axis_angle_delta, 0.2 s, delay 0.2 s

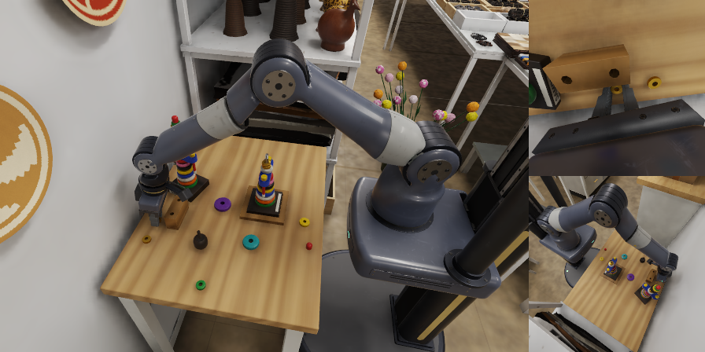R 685 105 14, 17 3 -99, -17 98 0, 21. Base. Camera 310 577 677, 12 -72 -68, -98 -19 2

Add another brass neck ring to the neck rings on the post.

position: 0.2 1.0 2.1; rotation: 0.71 -0.67 -0.21 0.1; gripper: 1.2
base: 0.0 0.0 0.0
